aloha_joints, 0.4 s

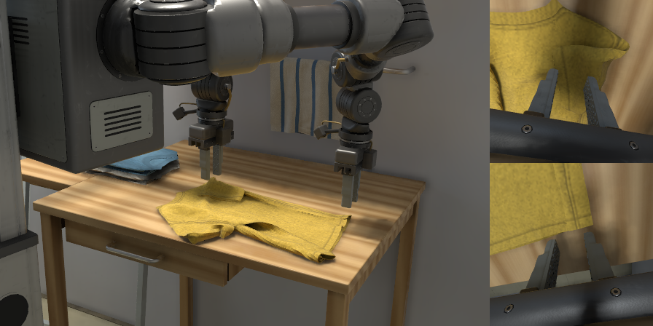R joints 96 28 -122 83 -62 9 -134, 579 -280 59, 0 0 -100, 98 17 0, 31. L joints 91 5 -110 89 -71 1 86, 507 47 63, 0 0 -100, 100 3 0, 33. Torso joints 704. Base. Camera -528 -834 524, 76 57 -31, 61 -79 3
[1.589, 0.080, -1.912, 1.552, -1.231, 0.022, 1.499, 0.30, 1.675, 0.496, -2.127, 1.455, -1.074, 0.150, -2.347, 0.28, 0.704, 0.000, 0.000, 0.000]

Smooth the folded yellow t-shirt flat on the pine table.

[1.594, 0.065, -1.937, 1.578, -1.207, 0.018, 1.816, 0.30, 1.665, 0.463, -2.121, 1.441, -1.074, 0.151, -2.335, 0.28, 0.700, 0.000, 0.000, 0.000]
